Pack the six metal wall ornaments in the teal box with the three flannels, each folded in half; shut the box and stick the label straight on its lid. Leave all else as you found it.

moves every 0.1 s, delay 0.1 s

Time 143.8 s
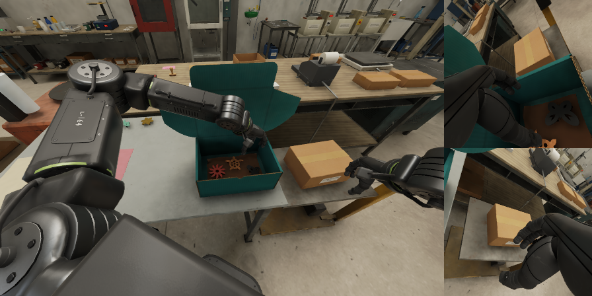C549 R584587300500600500542500591045t513511604i518568605m503568605r489569602l477570592e624535220 L527598339500600500416500446069t513502604i520420605m505420605r492466555l482467550e433538328 E525548

R481505517e491489532 L492494498501482500500
R481505517e490490532 L492494498501482500500
R481505518e489487531 L491493498500482500500
R480505517e487486531 L491493498500482500500
R481505517e485486531 L491493498500482500500
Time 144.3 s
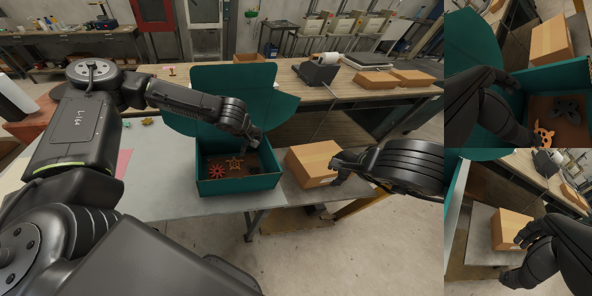C549 R577589306500600500541500591045t513511604i518568605m503568605r489569602l477570592e621532230 L524596338500600500430500428069t513502604i520420605m505420605r492466555l482467550e433537328 E525548

R480506517e486491530 L491493498500482500500
R481505517 L492493498500482500500e506492500
R482505516500501500500 L492494498500483500500e508487499
R485504514 L493495498500485500500e509482498
R488503510 L495495498500488500500e507483498
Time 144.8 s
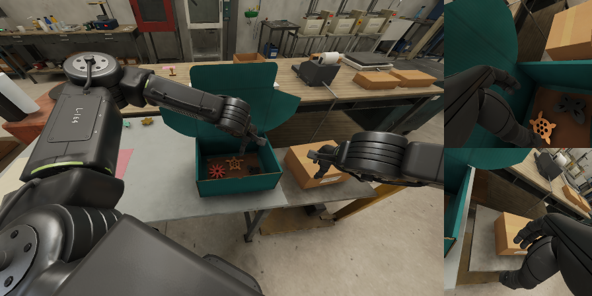C549 R570592313500600500542500591045t513511604i518568605m503568605r489569602l477570592e616528241 L521594338501600500449500414069t513502604i520420605m505420605r492466555l482467550e434535328 E525548

R491502507 L496496498500492501500e506486498
L497498499500495501500e505490498
hold
L499499499
hold
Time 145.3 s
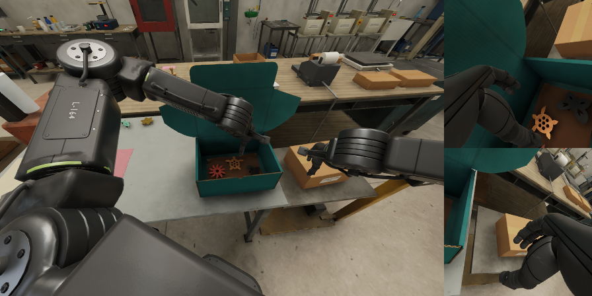C549 R567592315500600500542500591045t513511604i518568605m503568605r489569602l477570592e613527246 L520593338500600500458500409069t513502604i520420605m505420605r492466555l482467550e436529327 E525548

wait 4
L500500499
hold
hold
B499502501
L500499499 B497508505
B494516511
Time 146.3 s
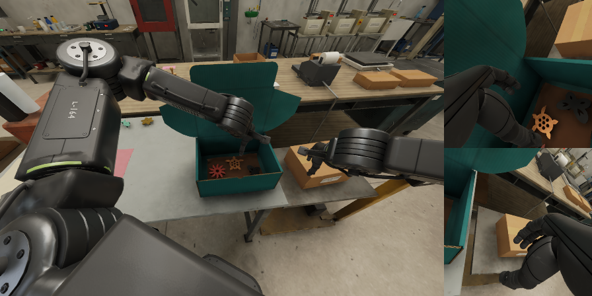C549 R567593316500600500542500591045t513511604i518568605m503568605r489569602l477570592e612527246 L520593338500600500458500409069t513502604i520420605m505420605r492466555l482467550e436529327 E525548

L497499499 B491524517
B488532523
B484540528
B481547533
B478552537
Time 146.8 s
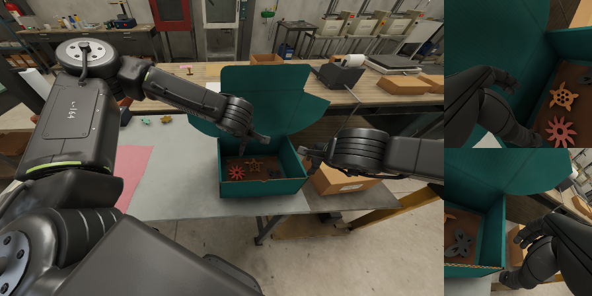C549 R567592315500600500542500591045t513511604i518568605m503568605r489569602l477570592e612527246 L519593337500600500458500409069t513502604i520420605m505420605r492466555l482467550e436529327 E525548

B476557541
B474562545
B473565547
B472567548
B471569549
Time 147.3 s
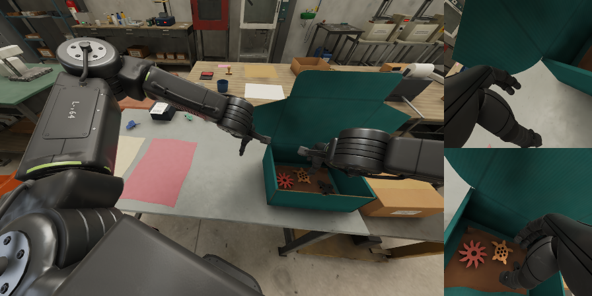C549 R567592315500600500542500591045t513511604i518568605m503568605r489569602l477570592e617527243 L520592337500600500458500409069t513502604i520420605m505420605r492466555l482467550e442529327 E525548

B471569550
B471568549
B472566547
B474563545
B476559542
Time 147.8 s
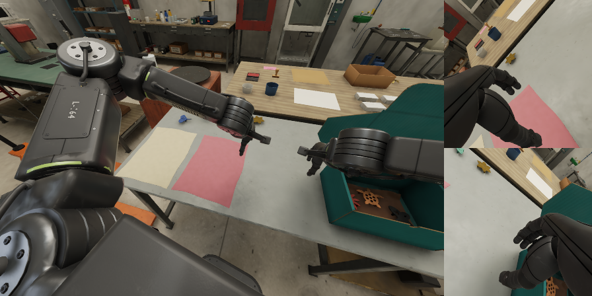C549 R568592315500600500542500591045t513511604i518568605m503568605r489569602l477570592e614527246 L520592337500600500458500409069t513502604i520420605m505420605r492466555l482467550e437529327 E525548

B478554539
B480548535
R502500498 B483542530
B486535525
B489527519
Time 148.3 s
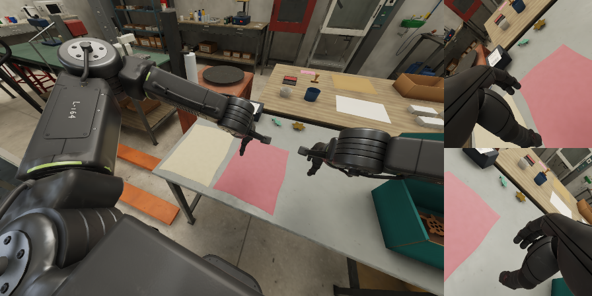C549 R568592315500600500542500591045t513511604i518568605m503568605r489569602l477570592e617527245 L520592337500600500458500409069t513502604i520420605m505420605r492466555l482467550e441529327 E525548

B493518513
B496510507
hold
hold
hold
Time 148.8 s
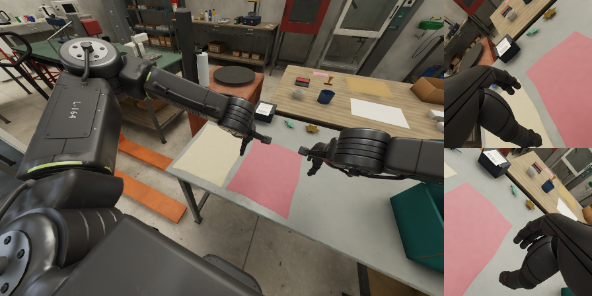C549 R568593316500600500542500591045t513511604i518568605m503568605r489569602l477570592e614528246 L520593338500600500458500409069t513502604i520420605m505420605r492466555l482467550e437529327 E525548

hold
hold
E498501
E481502
E453504
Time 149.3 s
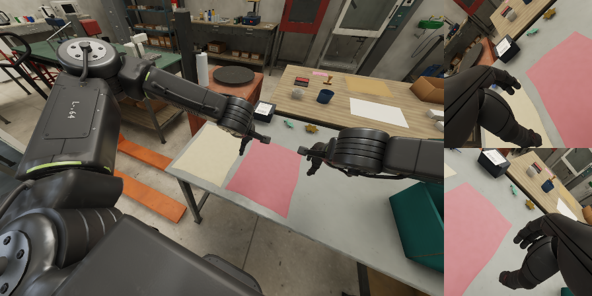C549 R567592316500600500542500591045t513511604i518568605m503568605r489569602l477570592e614527247 L520592338500600500458500409069t513502604i520420605m505420605r492466555l482467550e437529327 E525548

E424506
E409507
E417507
E445504
hold
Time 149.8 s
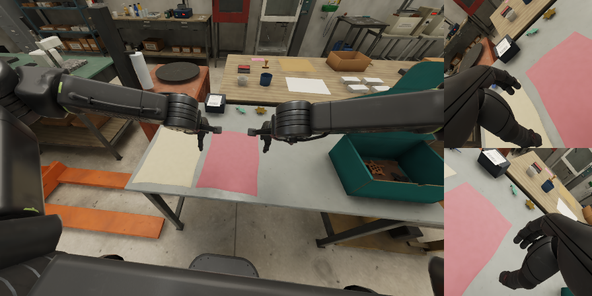C551 R531592335500600500506500600045t513511604i518568605m503568605r489569602l477570592e600527287 L479592338500600500494500400069t513502604i520420605m505420605r492466555l482467550e406528298 E504550

hold
hold
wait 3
R500503501 L501503501t500496500i500505500m500504500
R499507503 L502507503t500491500i500511500m500509500
R499514507500501500500 L503514508500501500500t500489500i500507500m500511500
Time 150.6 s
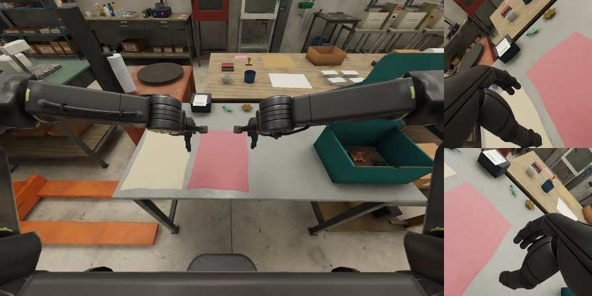C551 R525592337500600500500500600045t513511604i518568605m503568605r489569602l477570592e596527293 L473592337500600500500500400067t513501604i520421605m505421605r492466555l482467550e402528292 E500550

R498521511 L504520513t500495500i500506500m500505500
R498528515500502500500 L506528518500502500500t500496500i500504500m500504500
R497534517500502500500 L507533521t500496500i499504500
R496537519501502500500 L508537523501502500500t501481498i499510500m500509499r500500498l501500499e516520516
R496538520501502500500 L508538523501502500500t500498500i500502500m500501500r500499500l501500500
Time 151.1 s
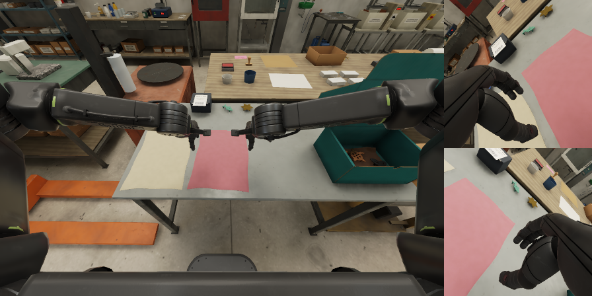C551 R524600341500600499502501600045t513511604i518568605m503568605r489569602l477570592e593531297 L474600342500600499498499400047t513491605i520432605m505431605r492466555l482467550e405533296 E500550

R496538520501502500500 L508538523501503500500t500503500i500498500r500500501
R497538519500502500500 L508538523r500500501
R497538518500502500500 L507538522501502500500
R497537517500502500500 L507537520
R498536514 L505536516501502499500e517522510
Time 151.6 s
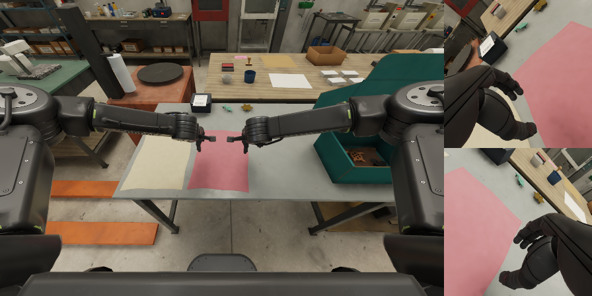C551 R523615349500600499504501600045t513511604i518568605m503568605r489569602l477570592e587541302 L477615351500600499495499400044t513489604i520432605m505432605r492466556l483467550e411542301 E500550

R498534511501501500500e486521508 L504534513
R499532508 L502532509
R500530506 L501530506
R500528504 L500528504
R500526503 L500526503
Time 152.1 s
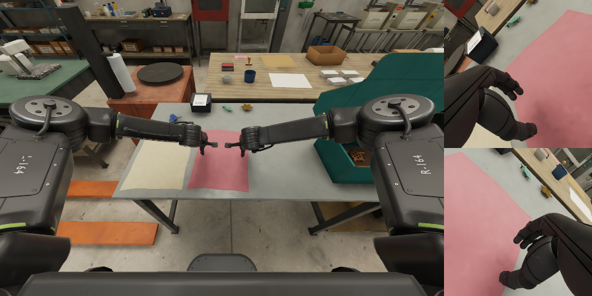C551 R522628354500600500506500600045t513511604i518568605m503568605r489569602l477570592e583548305 L479628357500600500494500400044t513489604i520432605m505432605r492466555l483467550e416549304 E500550

R500522502 L500522503
R500518501 L500519501
R500514500 L500515500
R500511499 L500511499
R500508499 L500508499
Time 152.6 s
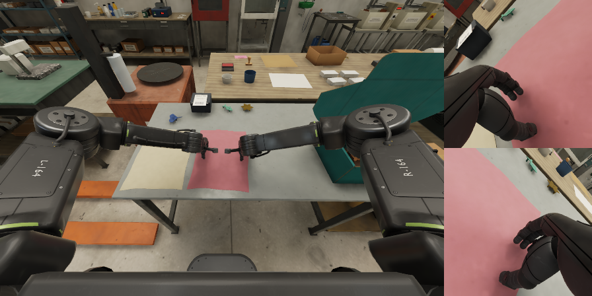C551 R522638355500600500506500600045t513511604i518568605m503568605r489569602l477570592e580555305 L479638358500600500494500400044t513489604i520432605m505432605r492466555l483467550e418556305 E500550

R500505499
L500502499
hold
hold
Rt500505500i500495500m500495500r500495500l500494500 Lt500494500i500505500m500504500
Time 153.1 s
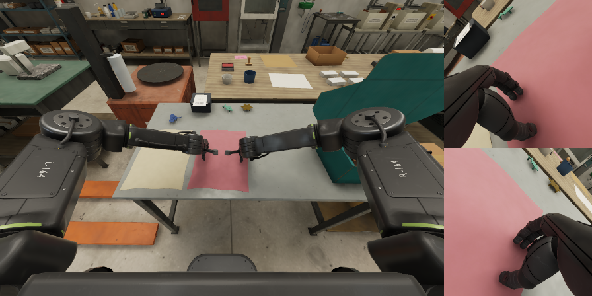C551 R522639356500600500506500600045t513511604i518568605m503568605r489569602l477570592e580556306 L479639359500600500494500400045t513489604i520432605m505432605r492466555l483467550e419557306 E500550

hold
Rt500505500r500495500l500494500 Lm500504500
Rt500505500i500495500m500496500r500495500l500495500 Lt500495500i500504500m500504500
Ri500495500m500496500r500494500l500494500 Li500504500m500504500
Rt500504500i500495500m500496500r500494500l500495500 Lt500496500i500504500m500504500
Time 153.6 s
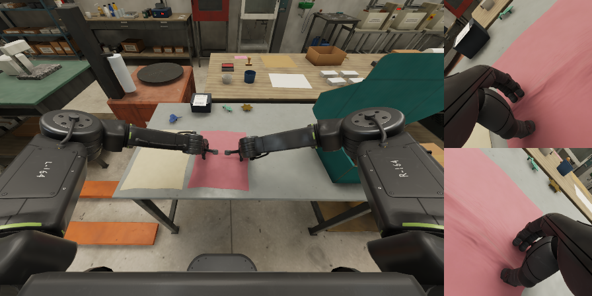C551 R522639356500600500506500600034t513516604i518562605m503562605r489561602l477561592e580556306 L479639359501600500494500400034t512485604i520438605m505438605r492466555l483467550e419557306 E500550

Rt500504500i500495500m500496500r500494500l500495500 Lt500496500i500504500m500504500
Rt500504500i500496500m500496500r500494500l500495500 Lt500495500i500504500m500504500
Rt500504500i500495500m500496500r500494500l500495500 Li500504500m500504500
Rt500505500i500495500m500496500r500494500l500495500 Lt500495500i500504500m500504500
Rt500505500m500496500r500494500l500495500 Lt500495500i500504500m500504500
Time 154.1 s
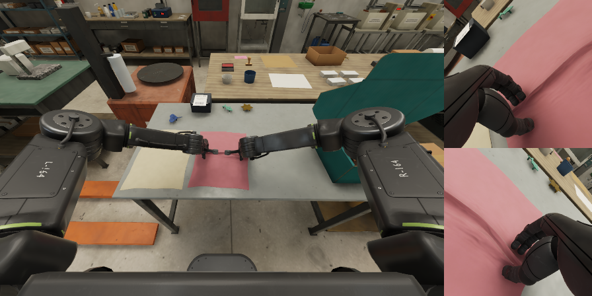C551 R522639356500600500506500600023t512520604i518555605m504556605r489552602l477553592e580556306 L479639359501600500494500400025t512481605i520444605m505444605r492466555l483467550e419557306 E500550

Rt500505500i500495500m500496500r500494500l500495500 Lt500494500i500504500m500504500
Rt500505500i500495500m500496500r500494500l500495500 Li500504500m500504500
Rt500505500i500495500m500496500r500494500l500495500 Lt500494499i500504500m500504500
Rt500505500i500495500m500496500r500494499l500495500 Lt500494499i500505500m500504500
Rt500506500i500495500m500496500r500494499l500495500 Lt500495500i500505500m500504500
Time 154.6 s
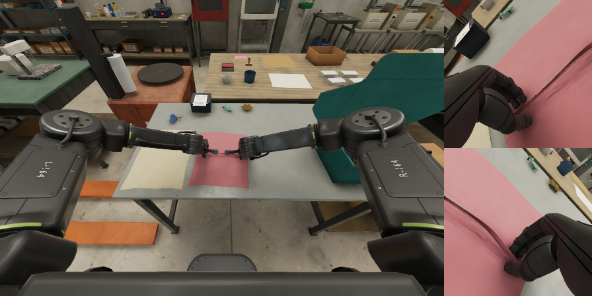C551 R522639356500600500506500600012t512525605i518549605m504550605r489543603l476546592e580555306 L479639359501600500494500400014t512476604i520449605m505450605r492466555l483467550e419557306 E500550

Rt500506500i500495500m500495500l500495500 Lt500496500i500505500m500504500
Rt500506500i500495500m500495500l501496500 Lt500496500i500505500m500504500
Rt500506500i500495499m500495500 Lt500495500i500505500m500504500
Rt500506500i500494499m500495500 Lt500495500i500505500m500504500
Rt500502499m500495500 Lt500495500i500505499m500505500
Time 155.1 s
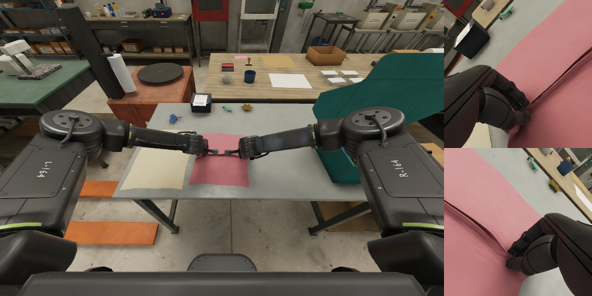C551 R522639356500600500506500600001t512531605i518543606m503544606r489539602l477540592e580555306 L479639359501600500494500400002t512471605i520457606m505455605r492466555l483467550e419557306 E500550

Rm500494499 Lt500493500i500505499m500505500
Rt502522492i498490496m500494497 Lt500498500m500505500
Rt504537482i497483492m501491495 Lt501487496i498507497m500505497
Rt507547470i497477486m501488492 Lt503470486i494514493m498513492r500500498l500500499
Lt506457474i491520489m497519486l500500498
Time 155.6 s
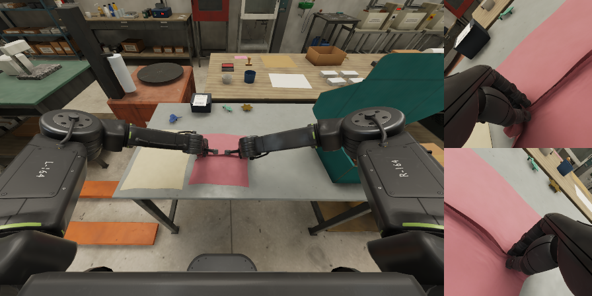C551 R522639356500600500506500600000t513531605i518542606m505542606r489538602l477540592e580555306 L479639359501600500494500400000t513470606i521459605m506458606r492466555l482467549e419557306 E500550

Lt507455471i490521488m496521485r500500497
Rm500487492 Ll500500498
Li490521487r500500498l500500498
Lr500500498
Lr500500498l500499498
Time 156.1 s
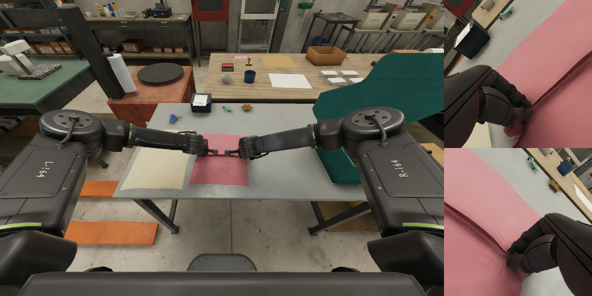C551 R522639356500600500506500600000t512532605i518544606m503543606r489538602l477540592e580555306 L479639359501600500494500400000t513470605i521459605m506458606r492466552l482467546e419557306 E500550

Lr500500498
Lr500500498l500499498
Lr500500498
R501501499 L499500499r500499498l500499498
R501498499 L499497499
R501494499 L499493499
R501489499 L499488499r500499499
R501484498 L500484498
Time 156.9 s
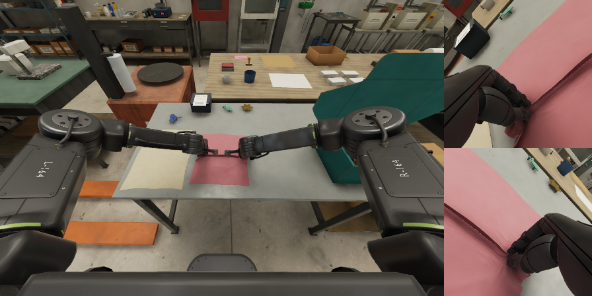C551 R522638355500600500506500600000t512533605i518544606m503543606r489538602l477540592e580555306 L479638358500600500494500400000t513470605i521459605m506458606r492466548l482465543e418556305 E500550

R501481497 L500481497e498487500
R501480497 L500481497r499499499e498485500
R500480497 L499480498
R500480498 L499480498
R500479497 L499479496
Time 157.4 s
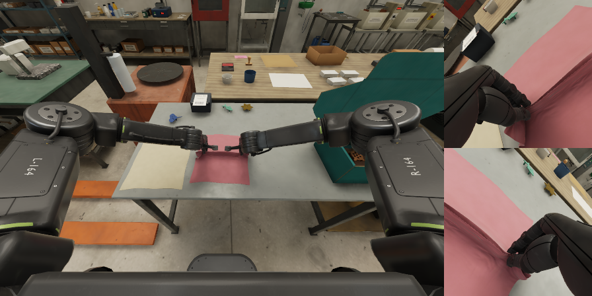C551 R522631355500600500506500600000t512533605i518544606m503543606r489538602l477540592e582550305 L479630358501600500494500400000t513470605i521459605m506458606r491464547l482465543e416550305 E500550

R500476496 L500476495
R500473494e505480497 L500474492
R500470492 L500470490500499501500
R500468491 L500468488
R500467489500499500500 L499467488
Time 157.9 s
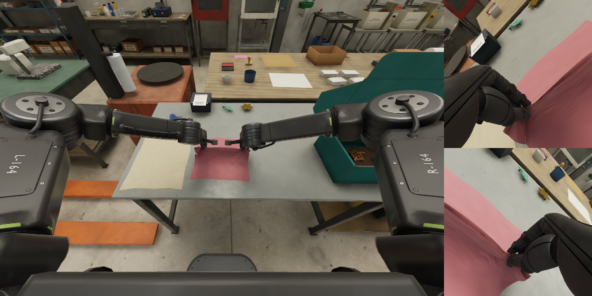C551 R522622354500600500506500600000t512533605i518544606m503543606r489538602l477540592e584545304 L479622356500600500494500400000t513470605i521459605m506458606r491464547l482465543e415546303 E500550

R500465490 L499466488500499500500
R501465489 L500465487e494479494
R501465489500499500500 L500465487
R500465489 L500465487
R500465490500499500500 L500465487499499500500
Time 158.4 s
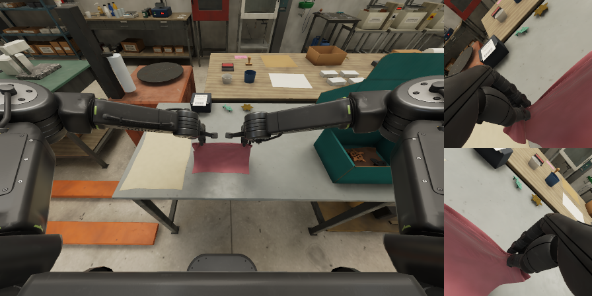C551 R522610350500600500505500600000t512533605i518544606m503543606r489538602l477540592e587537301 L479610352500600501495501400000t513470605i521459605m506458606r491464547l482465543e411538301 E500550

R500466489 L499465487
R500465490 L499465487
R500464490500499500500 L499464488500499500500e497480492
R500464489 L500463488
R500463489499499500500e504477489 L500463489
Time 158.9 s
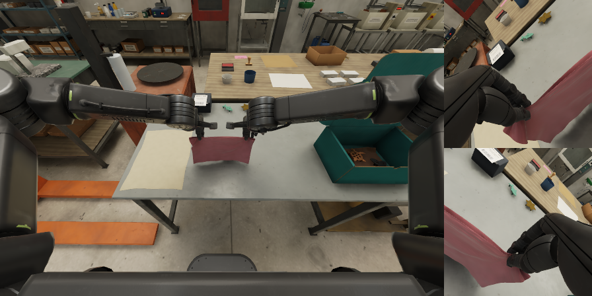C551 R522595346500600501504499600000t512533605i518544606m503543606r489538602l477540592e590529297 L479595347500600500497500400000t513470605i521459605m506458606r491464547l482465543e409529297 E500550

R500462490e502470487 L500462489500499500500
R500461490500499500500e500469486 L500462490e499478490
R500461490500499500500e501472486 L500461489e501472488
R500461490e501475486 L500461489e502470487
R500461490500499500500e500473484 L500461489500499501500e502470486
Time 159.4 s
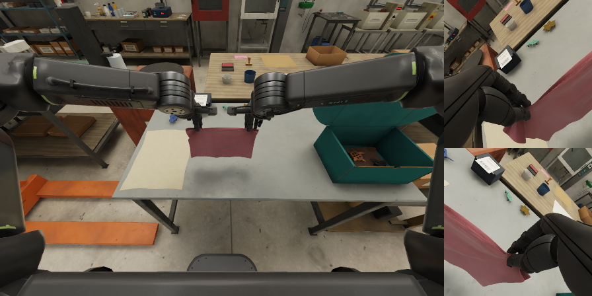C551 R522580343500600500503500600000t512533605i518544606m503543606r489538602l477540592e591518292 L479580343501600500498500400000t513470605i521459605m506458606r491464547l482465543e408520293 E500550

R500461490500499500500e499473483 L500461490e503470484
R500463490e500477484 L499463491e503472484
R500465491500499500500e500480485 L499465492500499500500e503474484
R500471492e499482487 L499471492e503478486
R500478494e497483489 L500479494e504481488
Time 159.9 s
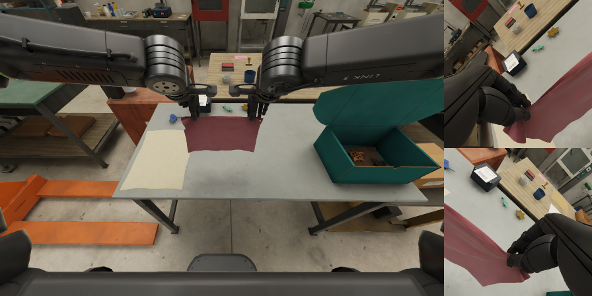C551 R522568340500600500501500600000t512533605i518544606m503543606r489538602l477540592e591510287 L479567340500600501498501400000t513470605i521459605m506458606r491464547l482465543e408511288 E500550

R500486496e497487492 L500486496e504487492
hold
hold
hold
hold
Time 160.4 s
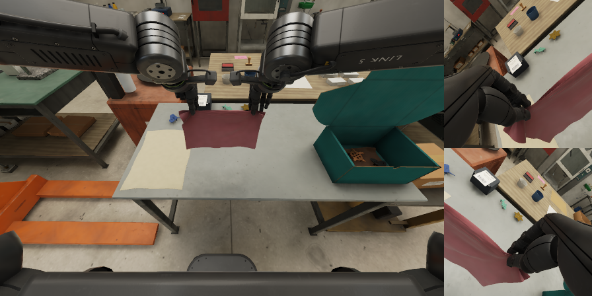C551 R522562338500600500501500600000t512533605i518544606m503543606r489538602l477540592e590505284 L479562339500600500499500400000t513470605i521459605m506458606r491464547l482465543e409506285 E500550

hold
hold
hold
hold
B500497500
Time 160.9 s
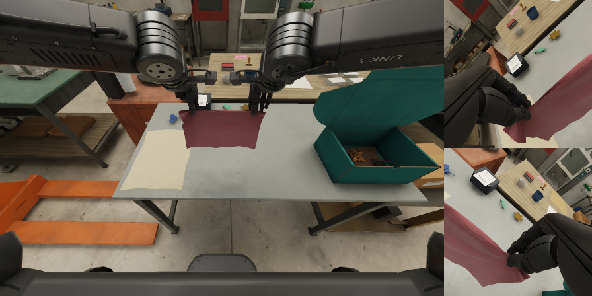C551 R522562338500600500501500600000t512533605i518544606m503543606r489538602l477540592e590505284 L479562339500600500499500400000t513470605i521459605m506458606r491464547l482465543e409506284 E500550

B500491500
B500483500
R504499499 B500476500
B500470500
B500464500
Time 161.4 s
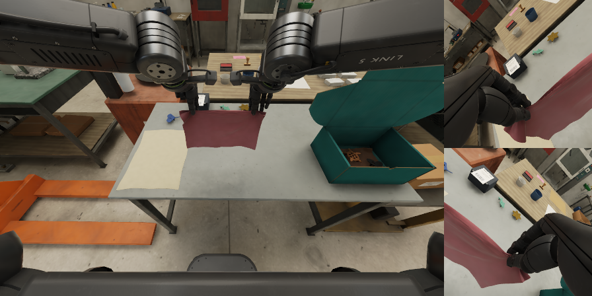C551 R522562338500600500501500600000t512533605i518544606m503543606r489538602l477540592e593505283 L479562339500600500499500400000t513470605i521459605m506458606r491464547l482465543e412506285 E500550

B500458500
B500452500
B500447499
B500442499
B500438499
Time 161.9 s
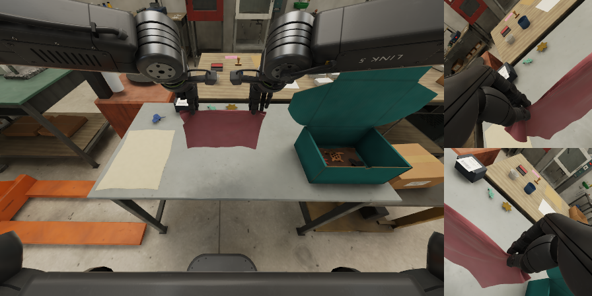C551 R522562338500600500501500600000t512533605i518544606m503543606r489538602l477540592e591505283 L479562339500600500499500400000t513470605i521459605m506458606r491464547l482465543e410506284 E500550

B500435500
B500432500
B500429500
B499428500
B499427499
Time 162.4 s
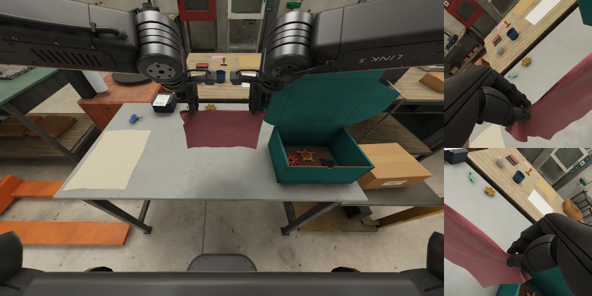C551 R522562338500600500501500600000t512533605i518544606m503543606r489538602l477540592e595505283 L479562339500600500499500400000t513470605i521459605m506458606r491464547l482465543e413506284 E500550

B500427499
B500427500
B500428500
L499500499 B500430500
B500432499
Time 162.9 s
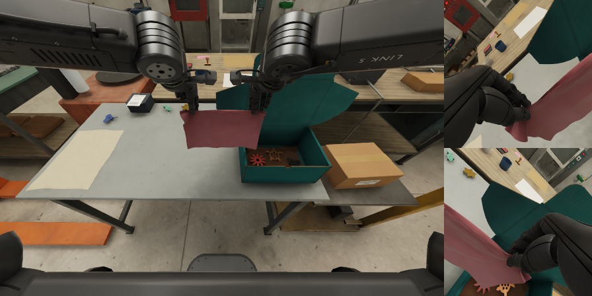C551 R522562338500600500501500600000t512533605i518544606m503543606r489538602l477540592e590505283 L479562339500600500499500400000t513470605i521459605m506458606r491464547l482465543e409506284 E500550

B500435500
B500439500
B500443500
B500448499
B500453499
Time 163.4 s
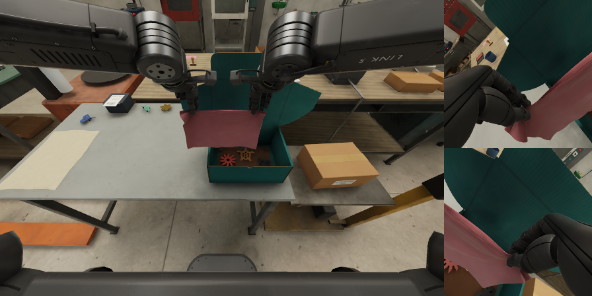C551 R522562338500600500501500600000t512533605i518544606m503543606r489538602l477540592e590505284 L479562339500600500499500400000t513470605i521459605m506458606r491464547l482465543e409506284 E500550

B500459500
B500465500
B500471500
B500478500
B500485500
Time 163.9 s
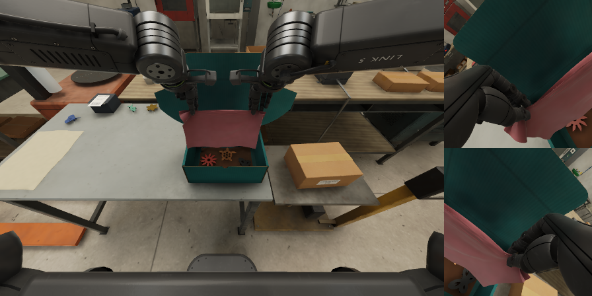C551 R521562338500600500501500600000t512533605i518544606m503543606r489538602l477540592e591505284 L479562339500600500499500400000t513470605i521459605m506458606r491464547l482465543e409506284 E500550

B500492500
hold
hold
hold
hold
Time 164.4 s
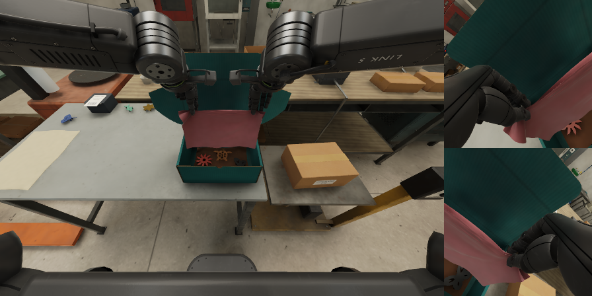C551 R522562338500600500501500600000t512533605i518544606m503543606r489538602l477540592e590505284 L479562339500600500499500400000t513470605i521459605m506458606r491464547l482465543e409506284 E500550

hold
hold
hold
hold
R499502498 L499502498
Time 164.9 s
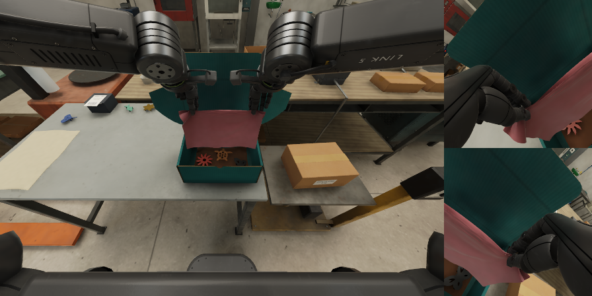C551 R522562338500600500501500600000t512533605i518544606m503543606r489538602l477540592e590505284 L479562339500600500499500400000t513470605i521459605m506458606r491464547l482465543e409506284 E500550

R499506497 L499506497
R498513495 L499513495
R498520494 L498520493
R497526491 L497526491
R497530490500499500500 L497530489500499500500
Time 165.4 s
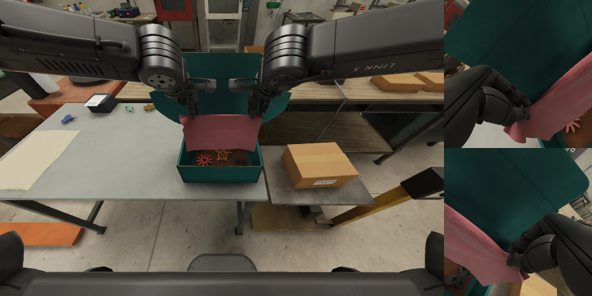C551 R521566337500600500501500600000t512533605i518544606m503543606r489538602l477540592e590506285 L478566338500600500499500400000t513470605i521459605m506458606r491464547l482465543e409507285 E500550

R498531488 L498531488
R499531487 L498531486e501509507
R499529486 L499529486e501508506
R500528486 L500528485e501508507
R500528485 L500528485e502509508
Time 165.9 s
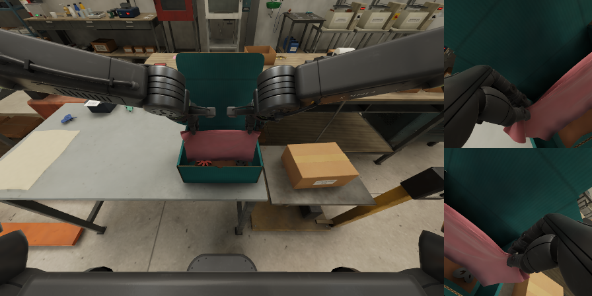C551 R520578333500600500500500600000t512533605i518544606m503543606r489538602l477540592e590510288 L478578333500600501500501400000t513470605i521459605m506458606r491464547l482465543e408510287 E500550

R500528485 L500528486e502510509
R500528486 L500528487e502511509
R500527487 L500527488e503511509
R500525489 L500524489
R500523491e495508509 L500522490
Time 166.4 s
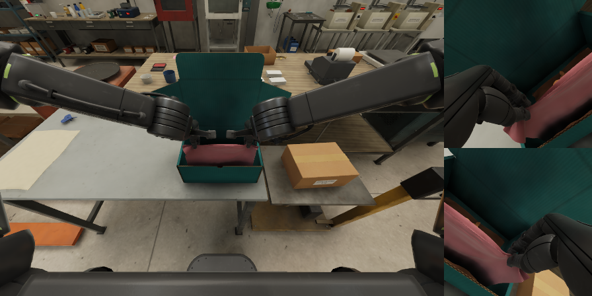C551 R520590328500600500500500600000t512533605i518544606m503543606r489538602l477540592e589514292 L478590328500600500500500400000t513470605i521459605m506458606r491464547l482465543e409515291 E500550

R500520493 L500520493
R500519496 L500519495
R500517499t508543471 L499517500
R501515503 L499516503
R501513507 L500513507
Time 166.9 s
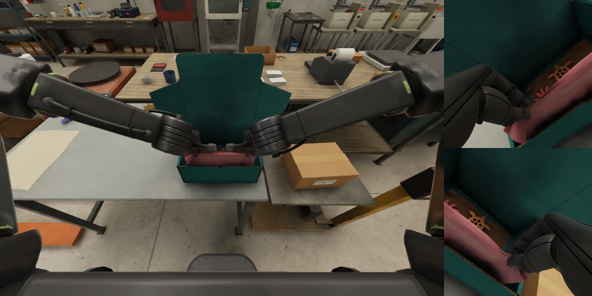C551 R520598327500600500500500600000t512533605i518544606m503543606r489538602l477540592e587518295 L478598327500600500500500400000t513470605i521459605m506458606r491464547l482465543e410519294 E500550

R501512510501500500500 L500512510501500500500
R501512512 L500511512
R500511513502500500500 L500511514
R500511514 L499512514502500500500
R500512515502500500500 L499512515
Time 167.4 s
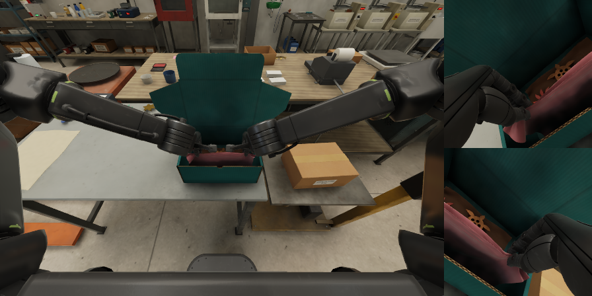C551 R520602331500600501500499600000t512533605i518544606m503543606r489538602l477540592e586521297 L478602331500600501500501400000t513470605i521459605m506458606r491464547l482465543e411522296 E500550

R500513516502500500500 L499513515502500500500
R501514516502500500500 L500514516502500500500e506509507
R501515516503500500500 L500515516503500500500e506511507
R501515516 L500515516e503517507
R501515515503500500500 L500515516503500500500e499523507
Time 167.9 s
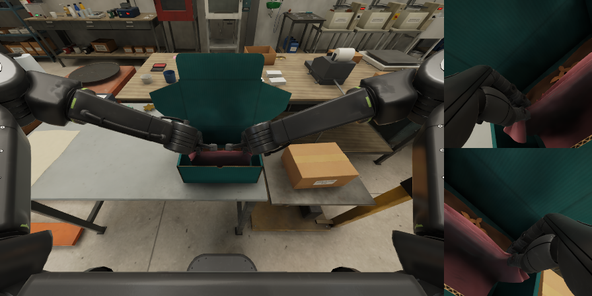C551 R520607338500600504500496600000t512533605i518544606m503543606r489538602l477540592e585525299 L478607338500600504500504400000t513470605i521459605m506458606r491464547l482465543e413526299 E500550

R500515516e497517507 L500515516e499523507
R500515516503500500500e500523507 L499515516503500500500
R500515516503500500500e499524507 L499515516503500500500
R501516516503500500500 L500515516503500500500
R501516516503500500500 L500515516503500500500
